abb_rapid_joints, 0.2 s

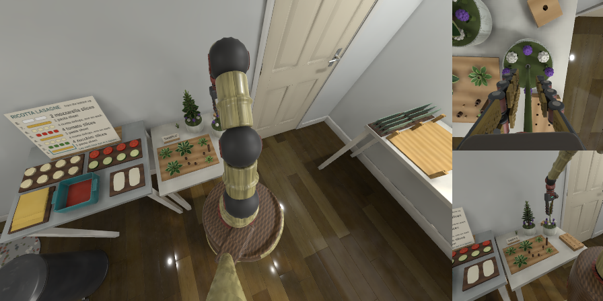R joints 48 25 24 80 0 51 -15, 457 -479 223, 0 0 -100, -55 -84 0, 26. Torso joints 243. Base. Camera 14 127 959, 27 -43 -86, -84 -54 0
MoveAbsJ [48.4,24.8,24.1,80.2,0.3,50.7,-15.2], vmax, fine, tool0;
g_MoveTo 26.4;
Set_torso [243.4];
Set_base [0.0,0.0,0.0];

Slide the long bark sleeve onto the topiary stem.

MoveAbsJ [48.4,22.9,22.5,80.0,0.3,54.5,-15.2], vmax, fine, tool0;
Set_base [-0.1,-0.1,0.0];
